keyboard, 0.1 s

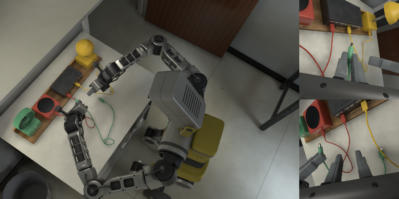R -135 1374 642, -50 85 -16, 52 44 73, 28. L -196 1377 575, -2 62 79, 67 -57 47, 10. Base. Camera 1516, 11 91 41, 99 -12 0

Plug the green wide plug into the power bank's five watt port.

R> d8 f3 w1 i4 l2 L> x9
